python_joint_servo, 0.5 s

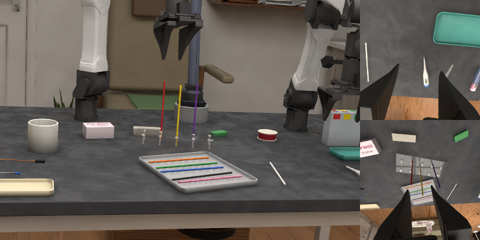R joints 51 -1 83 85 99 34, 230 -91 214, 26 7 -96, -28 96 -1, 40. L joints 1 24 76 80 90 1, 397 295 118, 0 0 -100, 0 100 0, 75. Camera 1699 -233 399, -97 12 -23, 10 99 7
right.servo_j([0.899, -0.013, 1.448, 1.488, 1.730, 0.598])
right.gripper.move(0.040)
left.servo_j([0.013, 0.425, 1.320, 1.396, 1.571, 0.016])
left.gripper.move(0.075)

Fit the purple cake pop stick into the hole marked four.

finish()
